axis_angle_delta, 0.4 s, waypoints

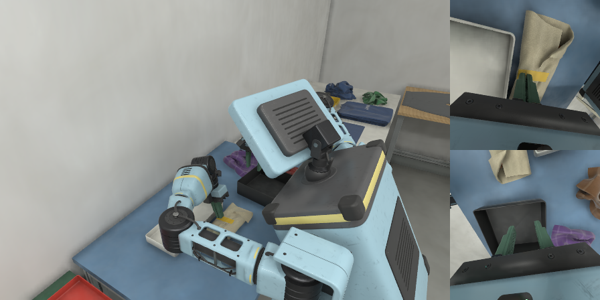R 432 -214 152, 0 1 -100, 100 0 0, 40. L 463 -4 36, -32 0 -95, -95 0 32, 2. Base. Camera -28 707 821, 47 -72 -50, -84 -54 -1

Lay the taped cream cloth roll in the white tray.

right position: 0.0 0.0 0.0
left position: -2.0 -0.5 1.5; rotation: -0.49 -0.86 0.10 9.4; gripper: 0.6
base: 0.0 0.0 0.0
